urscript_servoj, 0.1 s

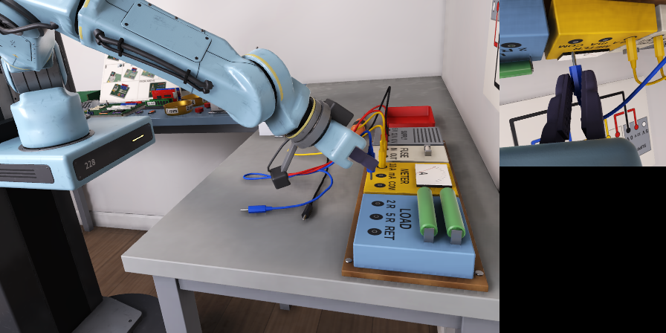R joints 45 71 51 80 -16 14 -57, 766 -126 86, 67 38 -64, -50 87 -1, 11. Torso joints 540. Base. Camera 814 -680 296, -35 87 -35, 94 33 -12
servoj([0.7905, 1.2326, 0.8828, 1.3890, -0.2869, 0.2438, -0.9921])
rq_move(218)
set_torso([0.540])
set_base([0.000, 0.000, 0.0000])

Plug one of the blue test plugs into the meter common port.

servoj([0.7897, 1.2317, 0.8817, 1.3897, -0.2873, 0.2455, -0.9921])
rq_move(254)
